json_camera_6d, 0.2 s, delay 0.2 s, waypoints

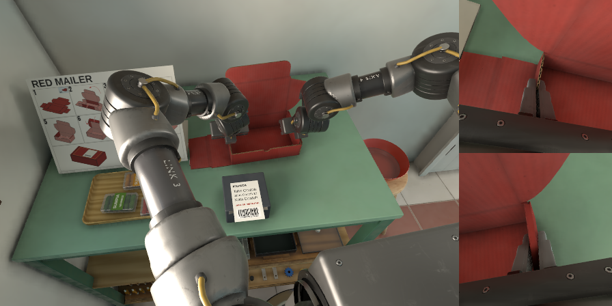R 210 -90 916, -3 0 100, 98 -19 3, 10. L -7 -62 900, -6 13 99, 99 -14 8, 2. Base. Camera 706, -4 -62 -78
{"right": {"position": [0.210, -0.090, 0.916], "rotation": [-0.186, -0.982, -0.009, 0.982, -0.187, 0.033], "gripper": 0.010}, "left": {"position": [-0.007, -0.062, 0.900], "rotation": [-0.151, -0.982, 0.118, 0.987, -0.142, 0.078], "gripper": 0.002}, "base": [0.000, 0.000, 0.000]}

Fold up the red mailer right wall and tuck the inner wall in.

{"right": {"position": [0.212, -0.074, 0.938], "rotation": [-0.220, -0.975, 0.001, 0.975, -0.220, -0.009], "gripper": 0.007}, "left": {"position": [-0.006, -0.059, 0.904], "rotation": [-0.134, -0.982, 0.133, 0.989, -0.123, 0.087], "gripper": 0.000}, "base": [0.000, 0.000, 0.001]}
